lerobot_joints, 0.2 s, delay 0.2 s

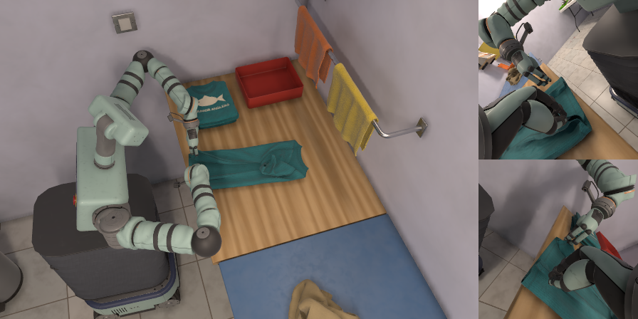R joints 112 57 -88 128 -108 47 -172, 407 9 854, 0 0 -100, 17 99 0, 0, tips 12 35 104, 18 43 106, 4 42 105. L joints 89 86 -69 131 127 -57 -14, 413 148 853, 0 0 -100, -3 100 0, 0, tips 14 -38 102, 18 -45 104, 4 -46 104. Torso joints 118. Base. Camera 375 -900 2265, 12 56 -82, 98 -22 0
{"right_j1.pos": 112.3, "right_j2.pos": 57.3, "right_j3.pos": -87.6, "right_j4.pos": 128.0, "right_j5.pos": -108.3, "right_j6.pos": 46.6, "right_j7.pos": -172.3, "right_grip.pos": 0, "right_thumb_x.pos": 12.2, "right_thumb_y.pos": 35.2, "right_thumb_z.pos": 104.4, "right_index_x.pos": 17.9, "right_index_y.pos": 42.6, "right_index_z.pos": 105.6, "right_middle_x.pos": 3.7, "right_middle_y.pos": 41.8, "right_middle_z.pos": 105.1, "left_j1.pos": 88.8, "left_j2.pos": 86.2, "left_j3.pos": -69.1, "left_j4.pos": 131.4, "left_j5.pos": 126.7, "left_j6.pos": -56.8, "left_j7.pos": -14.5, "left_grip.pos": 0, "left_thumb_x.pos": 13.6, "left_thumb_y.pos": -37.7, "left_thumb_z.pos": 102.0, "left_index_x.pos": 17.8, "left_index_y.pos": -45.1, "left_index_z.pos": 104.1, "left_middle_x.pos": 3.8, "left_middle_y.pos": -46.2, "left_middle_z.pos": 104.2, "t1.pos": 118.3, "forward.pos": 0.0, "left.pos": 0.0, "turn_left.pos": 0.0}

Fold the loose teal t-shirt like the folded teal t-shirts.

{"right_j1.pos": 113.3, "right_j2.pos": 57.8, "right_j3.pos": -89.0, "right_j4.pos": 128.5, "right_j5.pos": -108.0, "right_j6.pos": 45.3, "right_j7.pos": -171.7, "right_grip.pos": 11, "right_thumb_x.pos": 12.5, "right_thumb_y.pos": 29.2, "right_thumb_z.pos": 104.3, "right_index_x.pos": 18.0, "right_index_y.pos": 50.0, "right_index_z.pos": 105.5, "right_middle_x.pos": 3.7, "right_middle_y.pos": 49.6, "right_middle_z.pos": 105.0, "left_j1.pos": 89.2, "left_j2.pos": 83.6, "left_j3.pos": -70.0, "left_j4.pos": 132.4, "left_j5.pos": 122.4, "left_j6.pos": -55.5, "left_j7.pos": -10.4, "left_grip.pos": 0, "left_thumb_x.pos": 14.3, "left_thumb_y.pos": -42.7, "left_thumb_z.pos": 100.0, "left_index_x.pos": 17.6, "left_index_y.pos": -40.7, "left_index_z.pos": 101.6, "left_middle_x.pos": 4.1, "left_middle_y.pos": -43.9, "left_middle_z.pos": 102.8, "t1.pos": 118.6, "forward.pos": 0.1, "left.pos": 0.1, "turn_left.pos": 0.0}
